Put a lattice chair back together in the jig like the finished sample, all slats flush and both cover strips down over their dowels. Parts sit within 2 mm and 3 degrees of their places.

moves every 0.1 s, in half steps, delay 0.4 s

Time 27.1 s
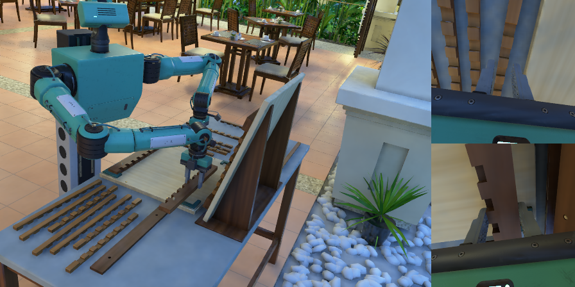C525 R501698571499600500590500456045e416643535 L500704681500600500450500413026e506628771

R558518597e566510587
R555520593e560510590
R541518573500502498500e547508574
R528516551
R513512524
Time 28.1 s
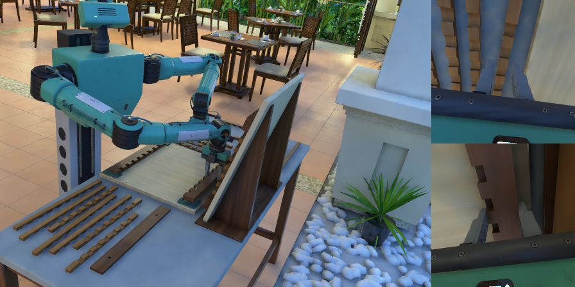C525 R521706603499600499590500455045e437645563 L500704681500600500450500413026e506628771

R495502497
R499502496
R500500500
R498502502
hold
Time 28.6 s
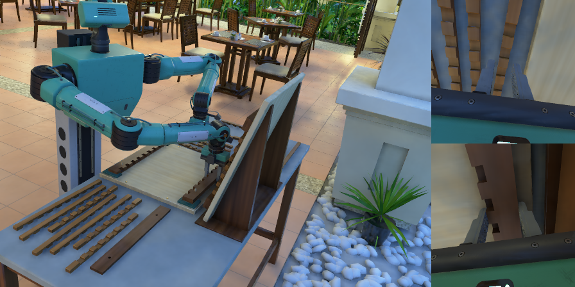C525 R520707602499600498590500456045e437646562 L500704681500600500450500413026e506628771

hold
hold
R496500501
R496504499500500500510
R496504499500500500508
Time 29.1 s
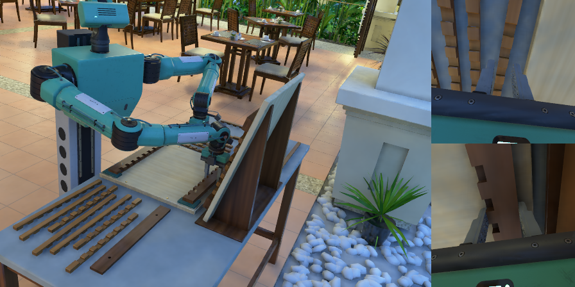C525 R520708603499600499590500456045e437647563 L500704681500600500450500413026e506628771

R498496498
R498470500 L498492500
R498446500 L500486498
R496454501 L509486492
R496476499 L518494486
R486490492 L523502483
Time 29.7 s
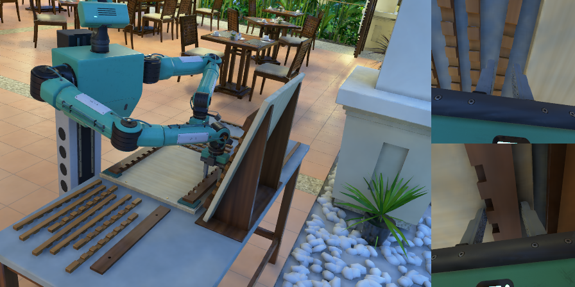C525 R520707602499600499590500456053e437646562 L500703681500600500450500413026e506628771

R473490485500500500473 L523506483
R453490477 L516506489
R437492468e462496440 L507504493
R421496459 L500502498
R409496453
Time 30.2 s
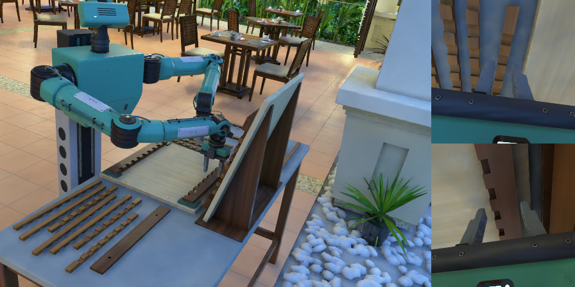C525 R518700601499600499590500456052e435643559 L505703677500600500450500413026e509628768

R403498450
R402498448
R402498448
R403498450e418502437
R402500448e415494439
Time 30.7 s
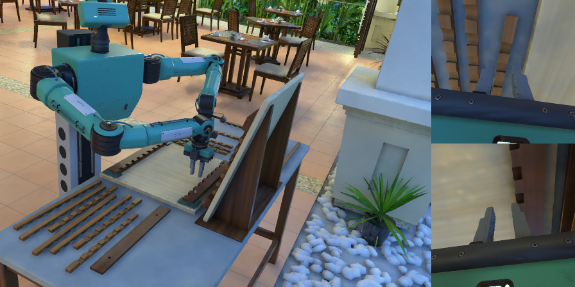C525 R498699591500600499590499456026e420644539 L506704677500600500450500413026e509628767

R402500448
R402498448
R404498449
R404498449
R404498449
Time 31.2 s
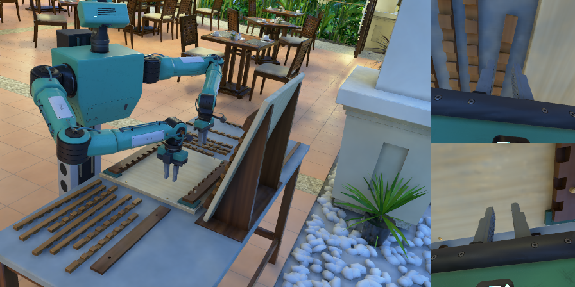C525 R473699577500600499590499456026e398644523 L506704677500600500450500413026e509628767

R402498448
R402500448
R403500450e388486481
R404500449e383482486
R404498447e381484495
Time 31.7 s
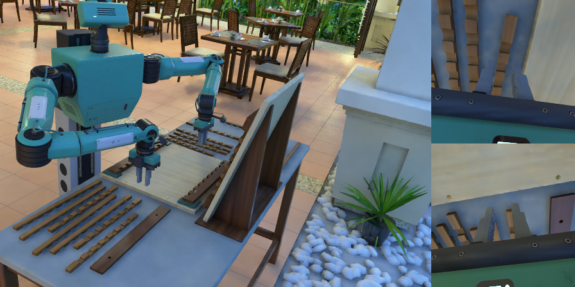C525 R449699564500600499590500456026e372643512 L506704677500600500450500413026e509628767

R406500449e382486503
R416504455e396486508
R427510461e409490512
R444516472e431492512
R459516479
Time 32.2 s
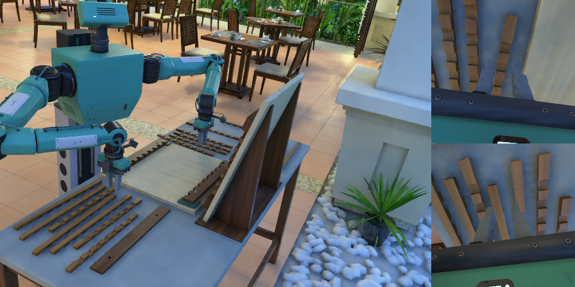C525 R424699550500600499590500456026e341640510 L506704677500600500450500413026e509628767

R475512487
R484506493
hold
hold
hold
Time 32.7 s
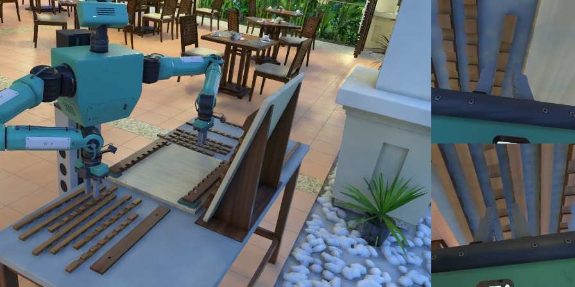C525 R411703543500600499590500456026e324638513 L506704677500600500450500413026e509628767

hold
hold
R500500502
hold
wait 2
L498518500
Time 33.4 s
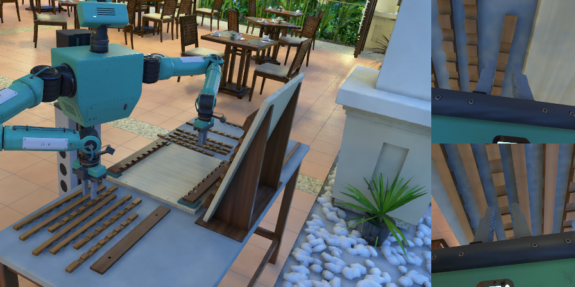C525 R410703543499600499590500456026e323638513 L506704677500600500450500413026e509628767

L500536500
L500544500
L500538500
L498524500
L496512501
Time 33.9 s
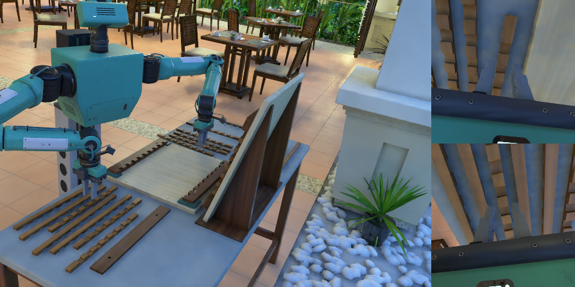C525 R410703543499600499590500456026e324638513 L506707676500600500450500413026e510629766

hold
hold
hold
L500498502500500500482
hold
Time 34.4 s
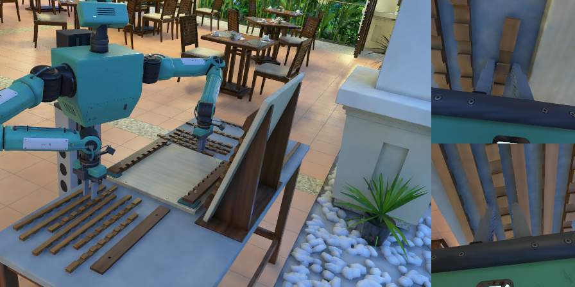C525 R410703543499600499590500456026e324638513 L506714676500600500450500413026e511630765

hold
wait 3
L498476500
L498454498
L496440489
L493442475
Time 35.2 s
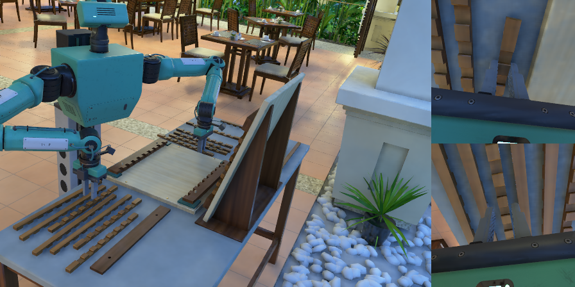C525 R410703543499600499590500456026e324638513 L506714677500600500450500413017e511630765

L493452453500498500500
L489464435e550490431
L488478417500498500500e560488403
L485490405500498500500
L482498400500496500500
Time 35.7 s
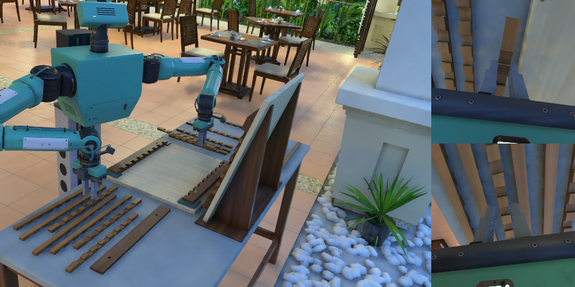C525 R410703543499600499590500456026e324638513 L505701671500600500450500413017e513628762

L482498398
L482498398498498500500
L484498399498498500500
L484498399
L484498399500498500500e514500383
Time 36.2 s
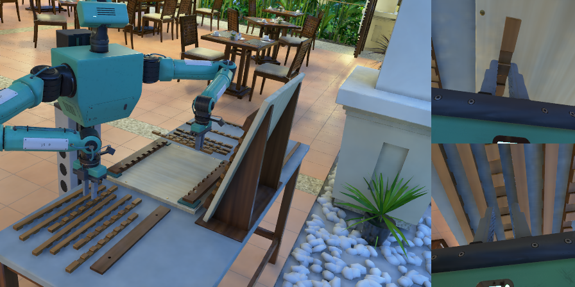C525 R410703543499600499590500456026e324638513 L502698647500600501453501412017e528627734

L484498399498496500500e506498387
L485498401498496500500
L485498411
L487496425
L491500445498498500500
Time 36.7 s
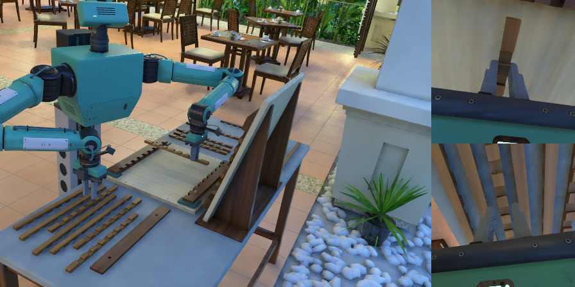C525 R410703543499600499590500456026e324637513 L498698620500600501455501411017e533628704

L494500460
L495498476
L498498488500500500500
L499498496
hold
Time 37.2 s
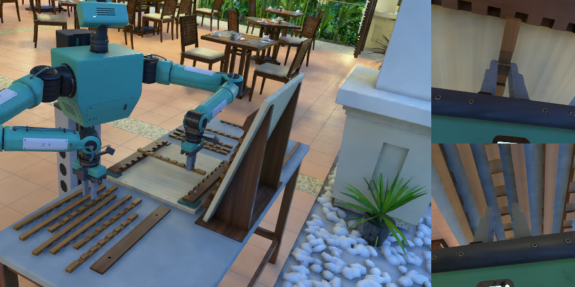C525 R410703543499600499590500456026e323638513 L496699601500600501457500410017e532629686

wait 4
L501498504
hold
hold
hold
R499516504 L498512502
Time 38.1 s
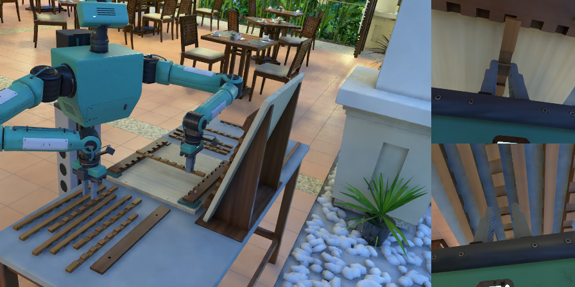C525 R410703543499600499590500456026e323638513 L496698600500600501457500410017e531629684

R499536504 L496524501
R499542504 L496528501
R500536502 L498522500
R498524502 L501514504
R498512502500500500483 L501506506
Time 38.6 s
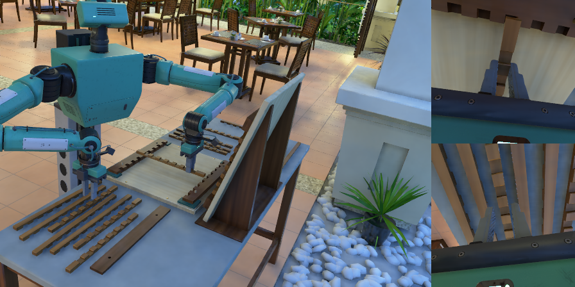C525 R410706543499600499590500456026e324639513 L496700600500600501457500410017e531631684

L502502508
R500500502 L502502508
L502504502
L502506500
L502508500
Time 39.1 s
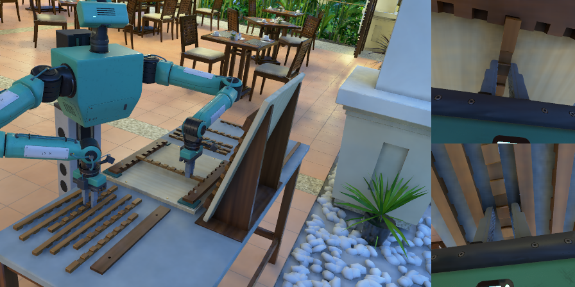C525 R410713543499600499590500456017e324641513 L495705600500600501457500410017e531632684

L500506502
L498504502
hold
hold
hold
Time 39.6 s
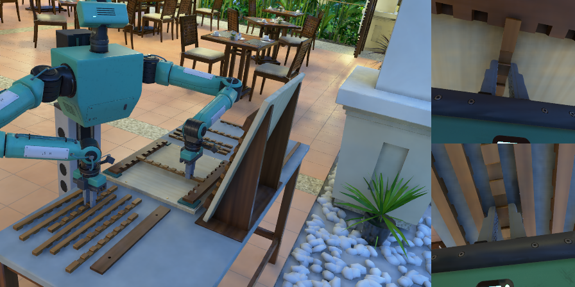C525 R410713543499600500590501456017e324641513 L496706600500600501457500410017e531633684

L498502502
L498506502500500500510
L498506502500500500509
hold
hold
R498496502 L500492502
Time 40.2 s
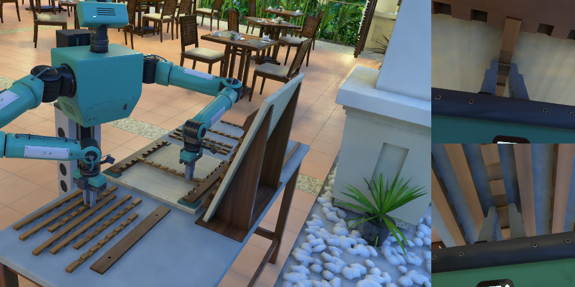C525 R410713543499600500590501456017e324641513 L496708600500600501457500410022e531634684

R498478502 L500470502
R500456502 L499446504
R505444507500504500500 L499450516e505468515
R513442514500510500500 L502470532
R525452524500518500500 L506490552
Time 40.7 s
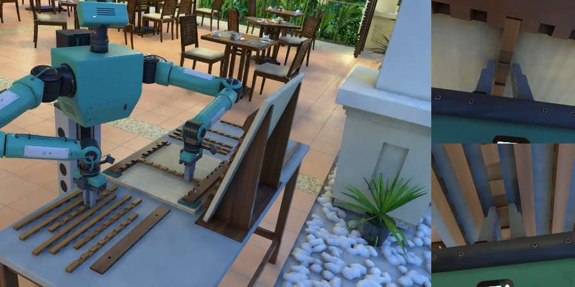C525 R410711543499600500590501456017e324641513 L496706600500600501456501410026e531633684

R537462532500524500500e555492487 L510498569
R547478542500530500500 L509500590
R552492547500536500500 L510500604
R553498551500538500500 L510500612
R552498549500538498500 L511498610
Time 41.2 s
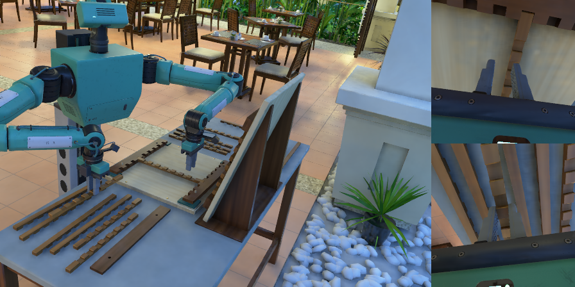C525 R415699547500600500584500445017e330638511 L497699609500600500457500410026e533628694

R554498548500538498500 L511498610
R554500548500538500500 L509500608
R554500548500538500500 L509500608
R554498548500538500500 L511500610
R552498547500538498500 L511498610
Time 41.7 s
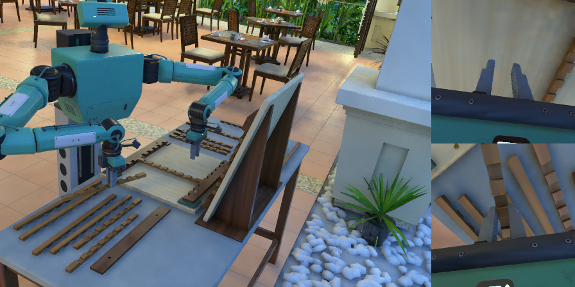C525 R429698559500600500561500421017e351642510 L500699637500600500456500410026e531628723

R552498547500538498500e579510517 L509498610
R552498547500538500500e577508520 L509498608
R554498546500540500500e578508523 L511500606
R552498547500540498500 L509506596
R552500547500538498500 L506514580
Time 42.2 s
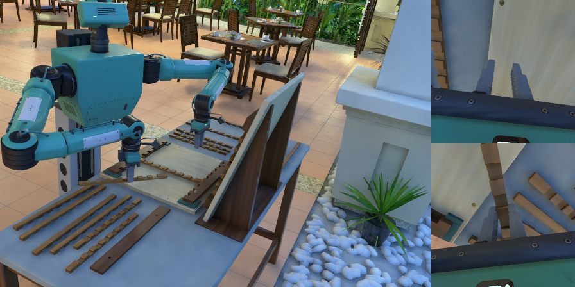C525 R443698571500600499530499405017e372646513 L502699665499600500456500410026e518628756

R552498547502538500500 L504516562
R552498545502538500500 L503516544
R554498545500538498500 L501512528
R552498545500538498500 L501508514
R547498542500534500500 L499502506
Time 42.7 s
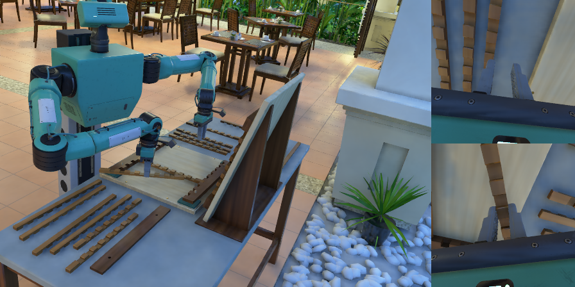C525 R458698584499600499495499400017e391649520 L505701688499600500456500410026e498627779

R539498535500528500500
R528498527500522498500
R518496521500516498500
R511496512500510500500
R505496507500506500500
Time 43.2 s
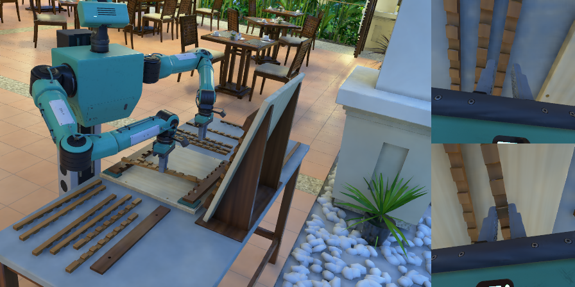C525 R471698595499600499464499407017e406652530 L505704692499600500457500410026e494626782

hold
hold
hold
hold
hold
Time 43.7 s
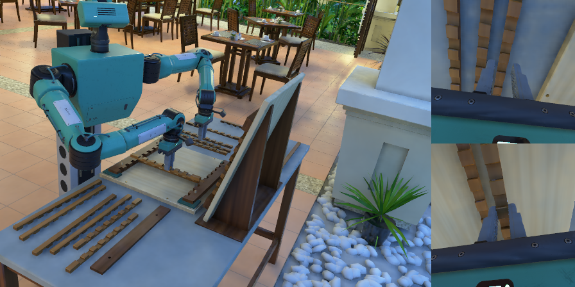C525 R474698598499600499456498410017e410653533 L505704692499600500457500410026e494626782

R498500498 L496498499
L495498497
R496498499
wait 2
R498512502 L498518500
R500524502 L498536500
R500528502 L498542498
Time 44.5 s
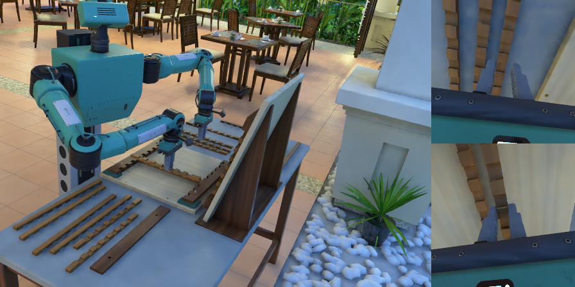C525 R474698598499600499456498410017e410653533 L505704692499600500457500410026e495627781

R500520500e498506500 L496536499
R496512499502500500500e498502498 L496524501
R495506497 L498512500500500498483
R495502495
R495504495 L498500498
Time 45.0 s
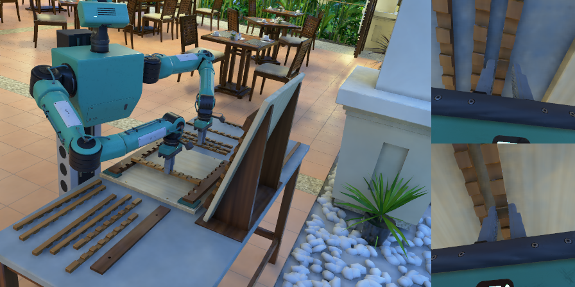C525 R475703598499600499456498410017e410655533 L505712692499600501457500410026e497627779

R496504501 L498500500
R494504503
R496506503
R496506501
R496504501
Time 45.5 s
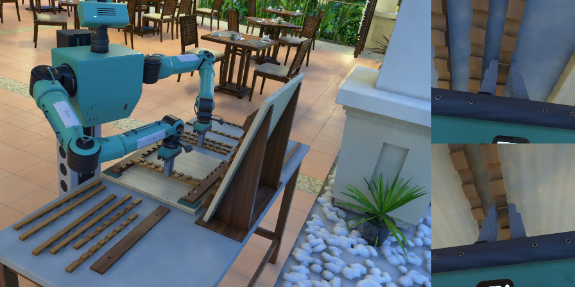C525 R474705598499600500456499410017e409656533 L505713692500600500456500410017e498627779

hold
hold
R498504500
R498508500500500498510
R498506500500500498509
hold
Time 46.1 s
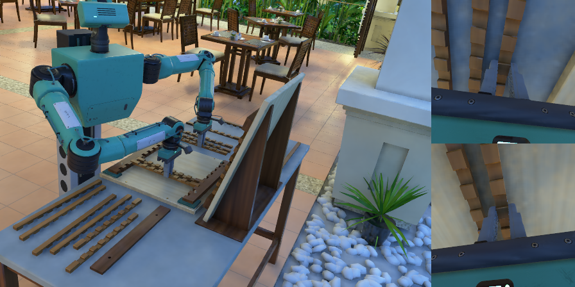C525 R474706598499600500456499410017e409656533 L505713692500600500456500410017e497627779

hold
R498492500 L498496500
R498468500 L498478500
R498446498500498500500 L498454498
R494456491500494500500 L493442487
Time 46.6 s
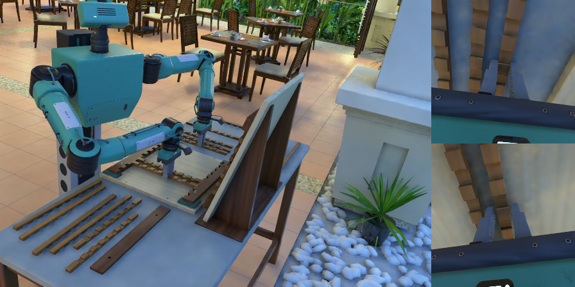C525 R474707598500600499456499410026e408657533 L505713692500600500456500410017e497627779

R489480484500490500500 L489442474
R482494471500484500500 L483450452
R478498460500476500500 L479462437
R472498449500468500500 L472478418e582502419
R466500443500464500500 L469490406e592498396
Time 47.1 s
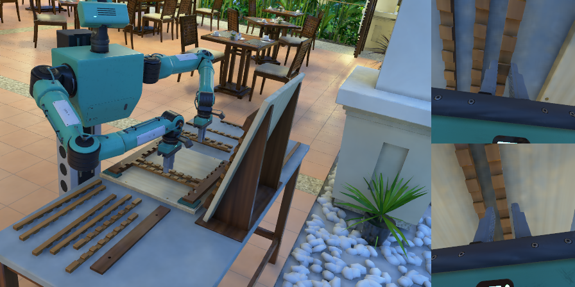C525 R473699596500600499459499409026e408653531 L504703689500600500457500410017e497627779

R464498440500462500500 L466498401
R464500440500462500500 L466498401
R466496439500462500500 L466496401
R466498439500462500500 L468498400
R465498438500462500500e444480472 L466498401e544500369
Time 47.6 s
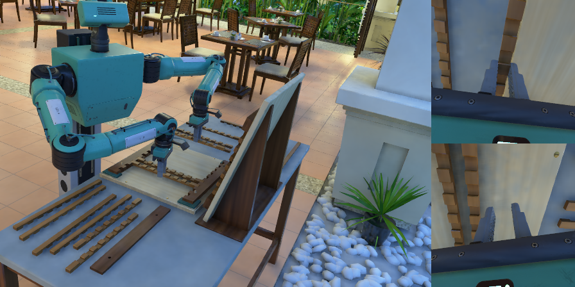C525 R466699583500600500486500401026e396650523 L498698668500600501457501410017e517627757

R463498438498462500500 L466498399e537496368
R464498440498462500500 L466496401
R464500440500462500500 L467498403
R466498439500462500500 L471498412
R466500439500462500500 L475500425
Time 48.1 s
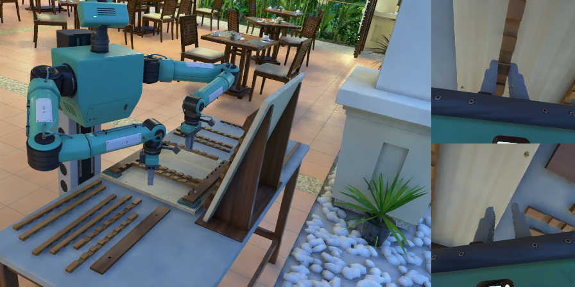C525 R458699567500600499521500402026e381646515 L490698642500600501457501410017e531628723

R466498441500462500500e445482488 L481498445
R466498441500462500500 L486498460
R466498439498462500500 L491498475
R466500439498462500500 L495500487
R468498439500462500500
